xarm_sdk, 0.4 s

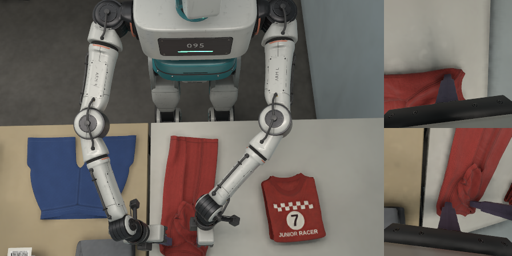R 671 -101 21, 16 42 -89, -5 91 42, 0. L 667 8 20, 34 -9 -93, 94 2 34, 0. Base. Camera 649 -10 1246, -29 0 -96, 1 100 -1
right.set_servo_cartesian([670.9, -101.2, 20.9, 154.9, 9.7, 178.6])
right.set_gripper_position(0)
left.set_servo_cartesian([666.9, 8.4, 19.5, 159.8, 5.1, 89.6])
left.set_gripper_position(0)
base.move(0.0, 0.0, 0.0)

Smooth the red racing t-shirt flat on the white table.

right.set_servo_cartesian([670.2, -111.4, 19.9, 154.9, 9.6, 178.5])
left.set_servo_cartesian([668.4, 15.4, 19.0, 159.9, 5.1, 89.6])
base.move(0.1, 0.0, 0.0)
